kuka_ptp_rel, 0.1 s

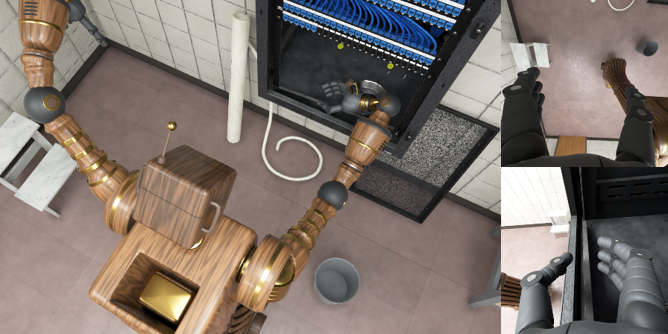R joints 66 8 48 72 -105 20, 730 -107 1344, 0 90 -44, 100 0 0, 39, tips 0 -28 144, 23 28 146, 0 29 146, -23 29 146. L joints -8 141 55 -41 109 -112, 426 602 1619, 0 0 -100, 0 -100 0, 126, tips 0 76 145, 23 -74 147, 0 -74 147, -23 -74 147. Torso joints 936. Camera -117 -316 2676, 34 22 -92, 48 -88 -3

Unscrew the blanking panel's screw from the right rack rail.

R: PTP_REL {A1 0.05, A2 -0.01, A3 -0.13, A4 -0.04, A5 0.02, A6 -0.06}
R: GRIP(38.1)
R: SET_thumb({thumb_x 0.0, thumb_y -6.9, thumb_z 1.5})
R: SET_index({index_x 0.0, index_y 3.1, index_z 0.7})
R: SET_middle({middle_x 0.0, middle_y 2.0, middle_z 0.7})
R: SET_ring({ring_x 0.0, ring_y 2.1, ring_z 0.7})
L: PTP_REL {A1 -0.08, A2 0.01, A3 -0.07, A4 0.03, A5 0.00, A6 -0.03}
